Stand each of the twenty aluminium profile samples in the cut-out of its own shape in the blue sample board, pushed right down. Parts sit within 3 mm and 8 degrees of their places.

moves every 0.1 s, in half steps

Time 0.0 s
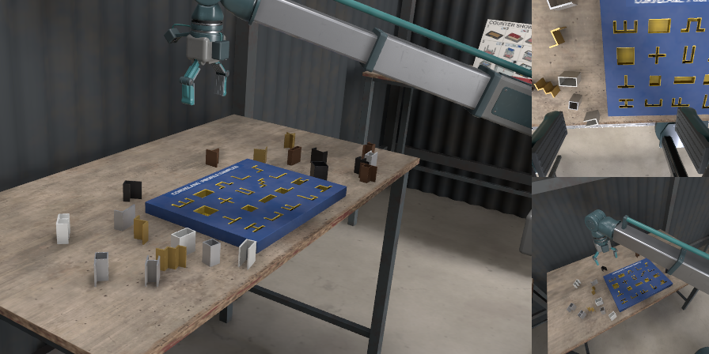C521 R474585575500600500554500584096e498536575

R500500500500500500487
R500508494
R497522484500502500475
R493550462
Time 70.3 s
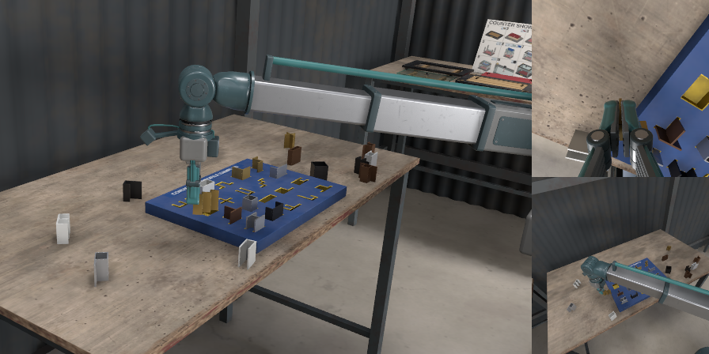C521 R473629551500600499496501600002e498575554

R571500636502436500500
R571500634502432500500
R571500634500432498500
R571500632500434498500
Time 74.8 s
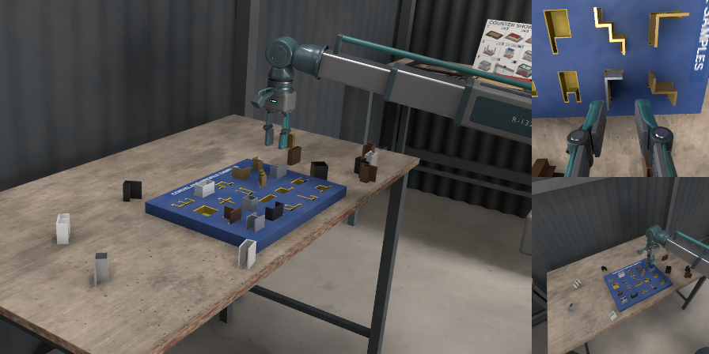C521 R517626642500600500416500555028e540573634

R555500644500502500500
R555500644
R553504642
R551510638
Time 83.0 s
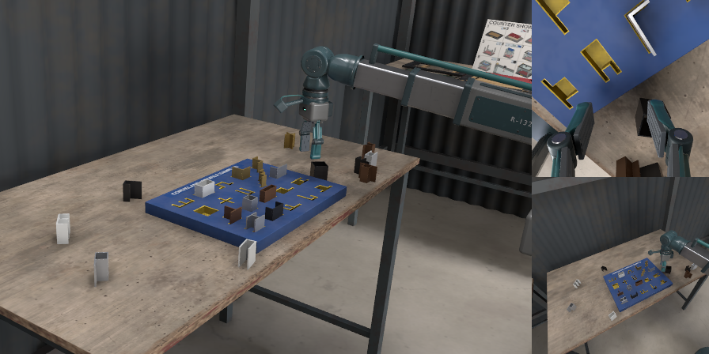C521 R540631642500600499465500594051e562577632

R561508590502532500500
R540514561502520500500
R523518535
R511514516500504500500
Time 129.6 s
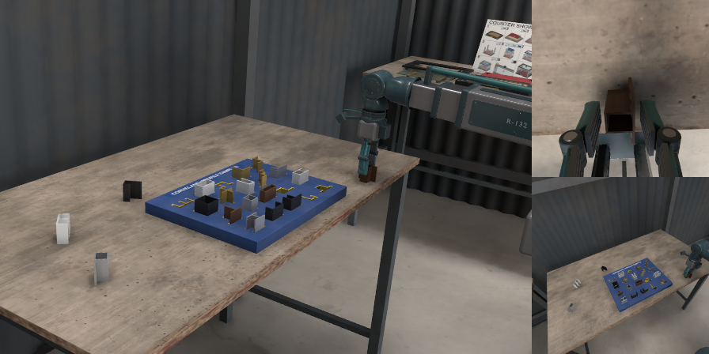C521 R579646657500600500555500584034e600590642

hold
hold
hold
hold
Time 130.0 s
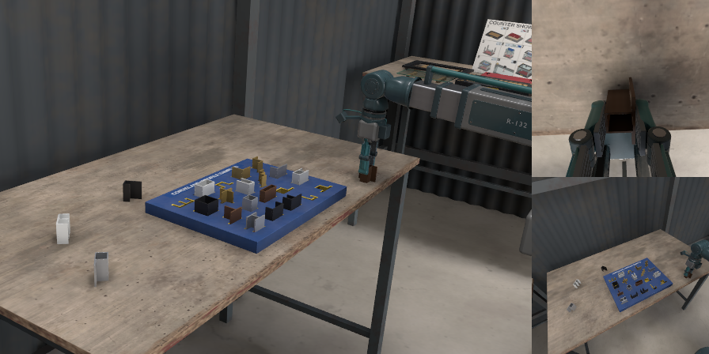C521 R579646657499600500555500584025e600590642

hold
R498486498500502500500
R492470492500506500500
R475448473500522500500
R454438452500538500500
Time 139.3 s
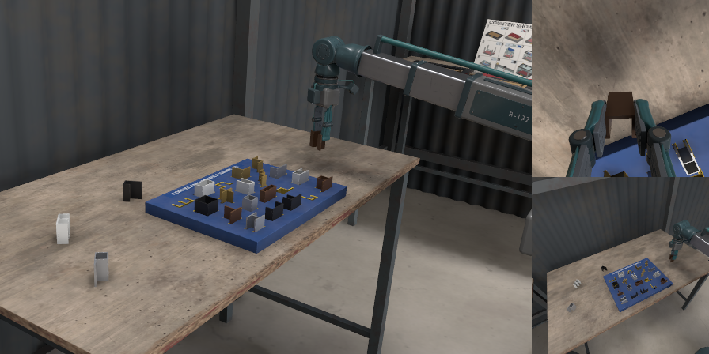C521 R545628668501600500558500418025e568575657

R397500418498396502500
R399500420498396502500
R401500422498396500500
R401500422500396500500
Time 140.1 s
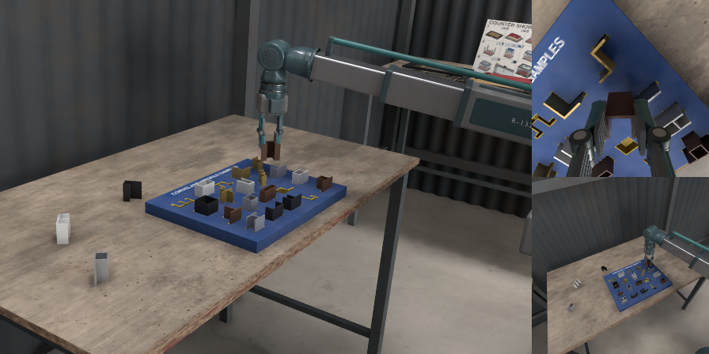C521 R512628641501600500597499524025e535575633

R387502412498406500500
R385500408498412500500
R387504410500420500500
R407522425500438502500
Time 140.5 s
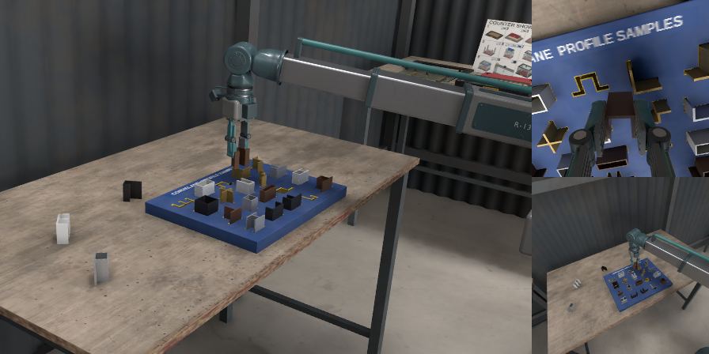C521 R489629623501600500567499575025e515575619

R434542446500458502500
R465548471498478502500
R486542489
R496526496
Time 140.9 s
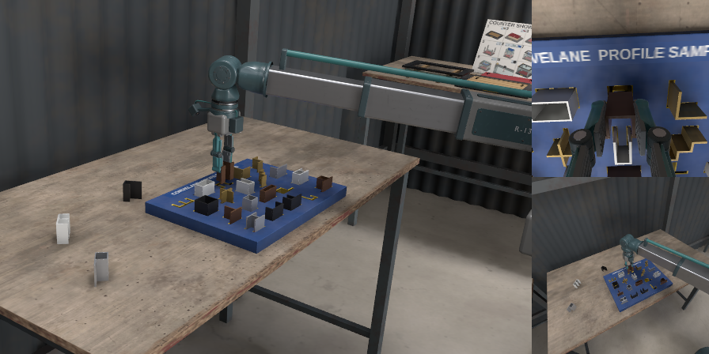C521 R483637618500600500555500583025e507581613

R500512500500500500500
hold
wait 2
R500504500
R500508500
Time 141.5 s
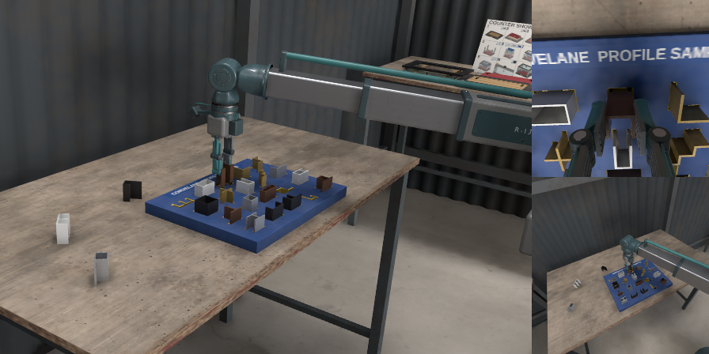C521 R483638618500600500555500583025e507583613

R500518500
R500526500
R500530500
R500526500
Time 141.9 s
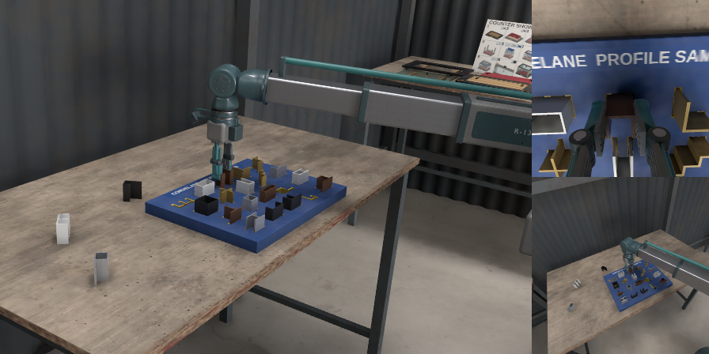C521 R483641618500600500555500583025e507586613

hold
hold
R500502500
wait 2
R500502500500498500510
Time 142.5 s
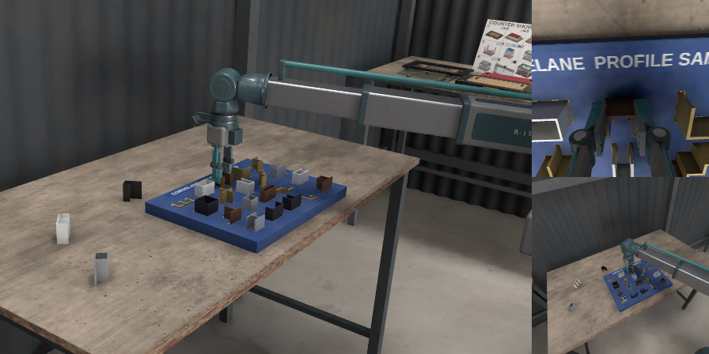C521 R483644618500600500555500583025e507588613

hold
R500502500500500500500
hold
hold
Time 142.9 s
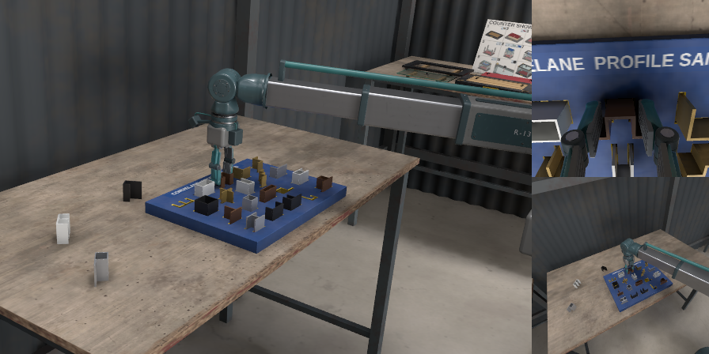C521 R483644618500600500555500583035e507588613

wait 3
R500488500
R498470500
R492442498500498500500
R478422493500494500500
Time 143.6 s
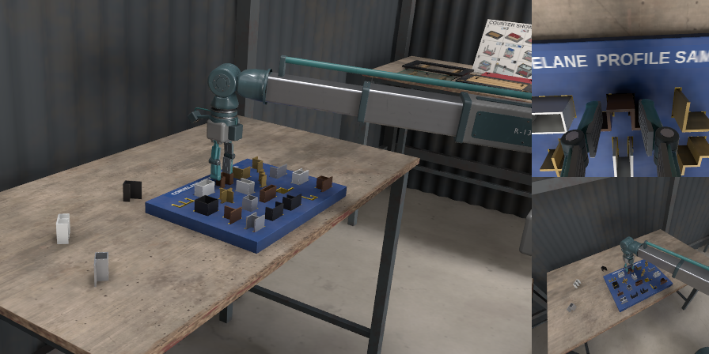C521 R482639618500600500555500583035e507584613

R439436480500482500500
R397464470500468500481
R368488461500454500500
R360498459500446500500
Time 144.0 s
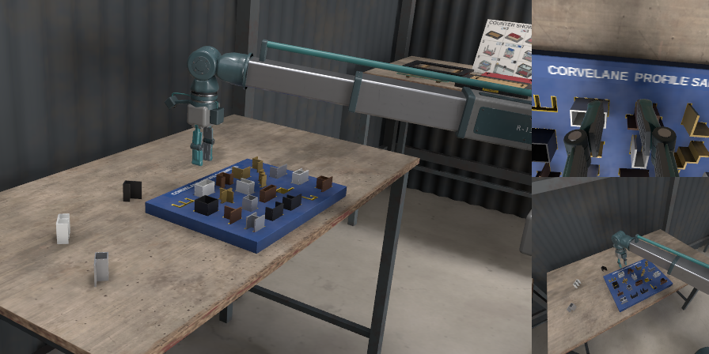C521 R468631614500600500541500591027e492576610

R364500459500444500500
R368502461500448500500
R383504464500456500500
R405504469500468502500
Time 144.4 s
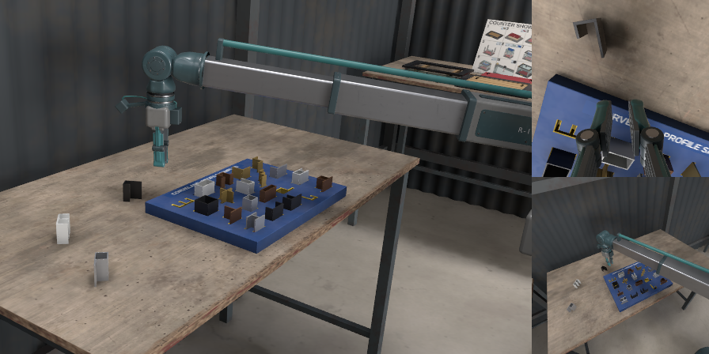C521 R444631606501600500510500600016e469576603

R441512482500482502500
R474518491
R494516498
R500508500
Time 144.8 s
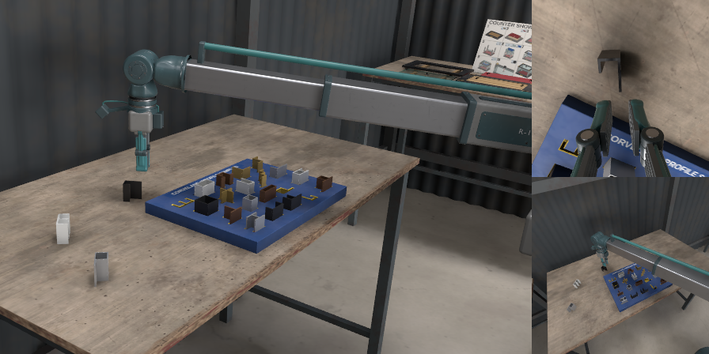C521 R437634604500600500502500600016e461578601

hold
hold
R490510500
R482522501
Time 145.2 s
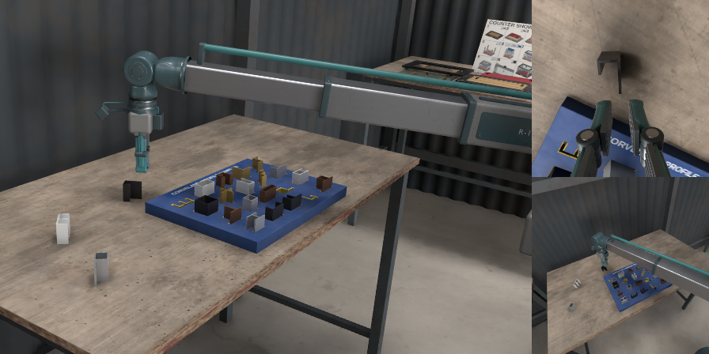C521 R436635604500600500502500600016e461579601

R480546501
R484562501
R492560500
R496544500
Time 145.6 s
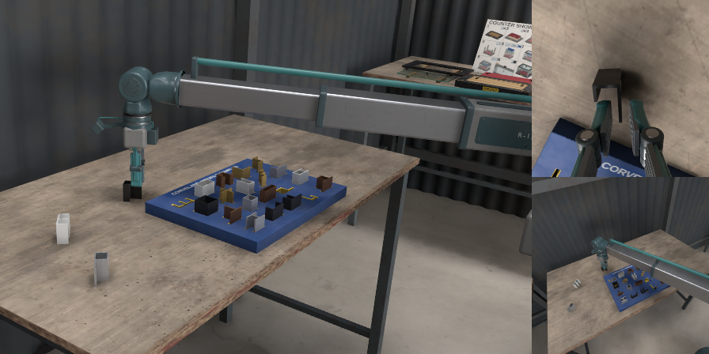C521 R434643604500600500502500600016e458587601

R500526500
hold
hold
R500500500500500500484
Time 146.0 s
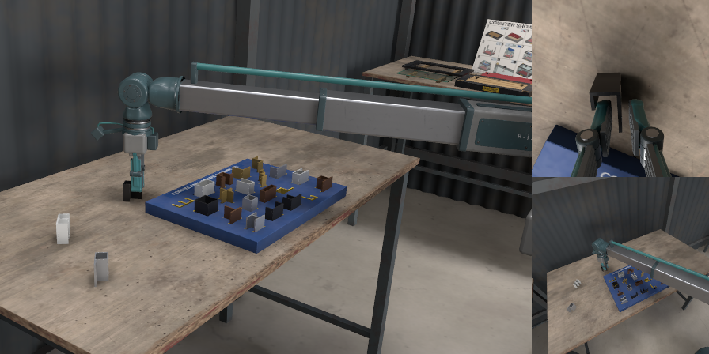C521 R434647604500600500502500600016e458590601

hold
hold
hold
hold
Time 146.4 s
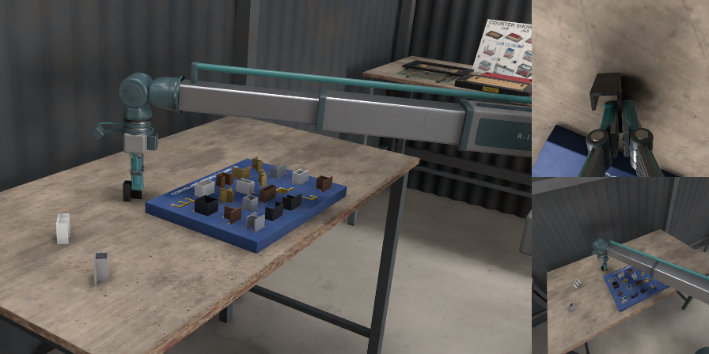C521 R433647604500600500502500600002e458590601

hold
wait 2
R502486500500498500500
R508468500500494500500
R530440499500486500500
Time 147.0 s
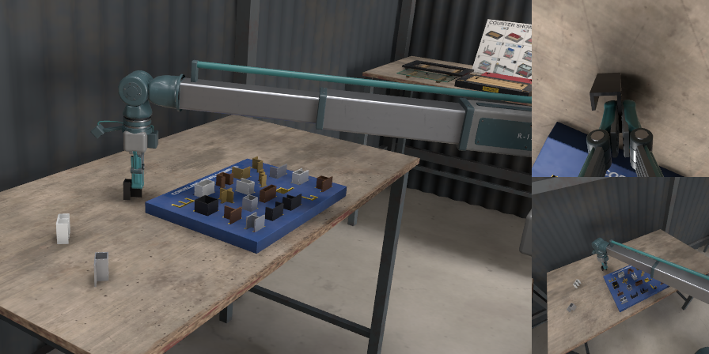C521 R434644604500600500500500600002e459588601

R558422500500474500500
R592424501500456500500
R620438500500440500500
R634462499500426500500
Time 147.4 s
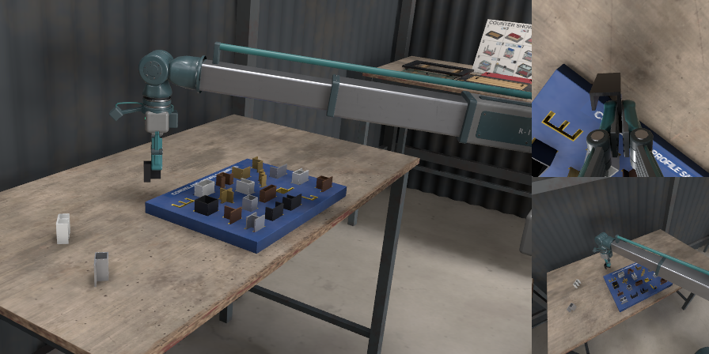C521 R445633604500600500482500598002e473577601

R638478501500416498500
R628490501500408498500
R618498502500400498500
R604500500500396500500
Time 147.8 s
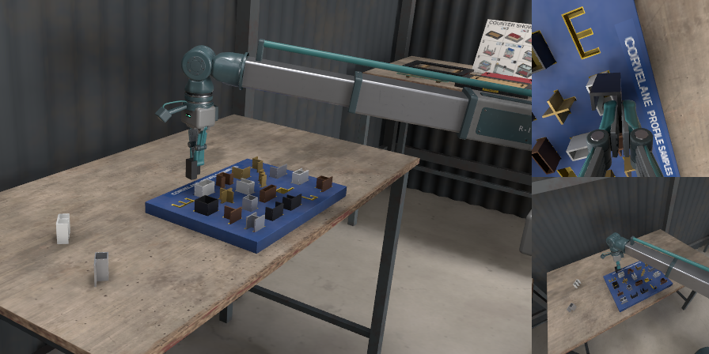C521 R471629604500600500430500571002e495575601

R598500500500394500500
R592498501500392500500
R590498501500392498500
R592500501500392498500
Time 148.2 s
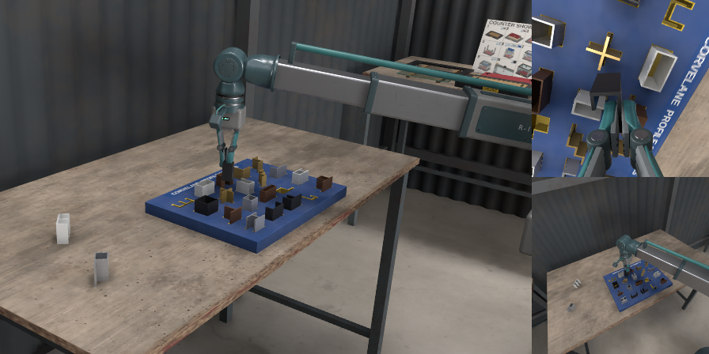C521 R486629605500600500402500522002e512575601

R598500500500394500500
R610500500500396500500
R620502500500402500500
R630508499500410498500
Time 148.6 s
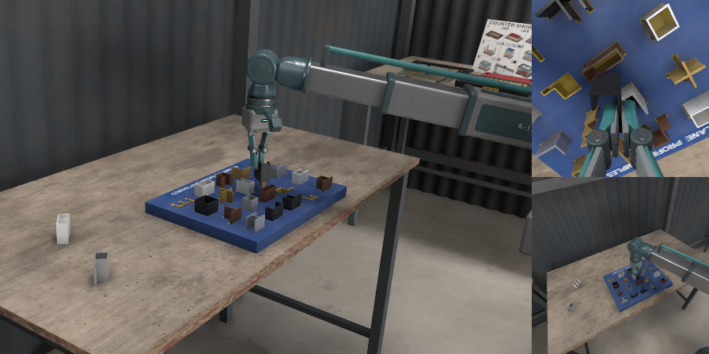C521 R504629605500600500409500459002e531575601

R634516501500420498500
R620528502500436498500
R598538500500452500500
R562540500500472500500
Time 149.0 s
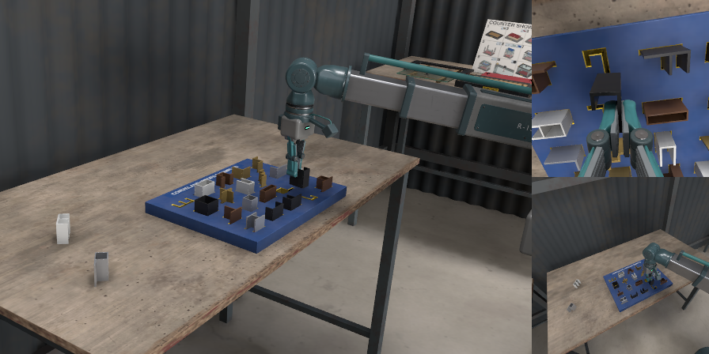C521 R526632605500600500437500423002e552579601

R532534499500484500500
R510522500
hold
hold
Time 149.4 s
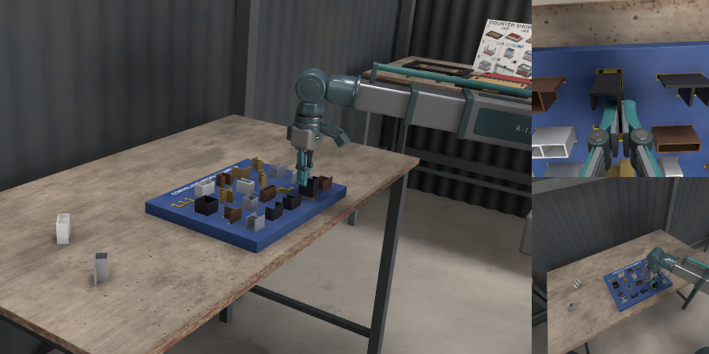C521 R532638605500600500445500417002e557583601

hold
R500504500
R500510500
R500520500
R500526500
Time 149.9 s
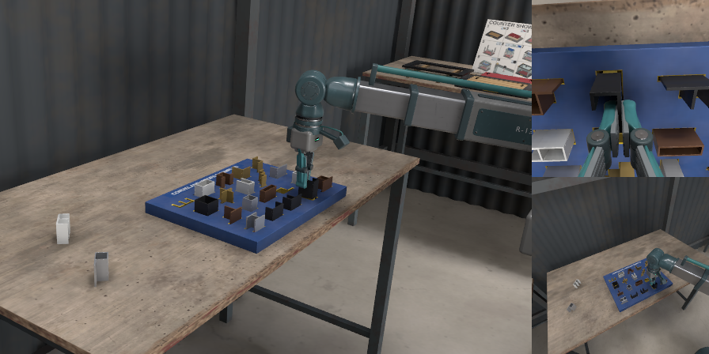C521 R532640605500600500445500417002e556585601

R500528500
R500524500
R500516500
hold
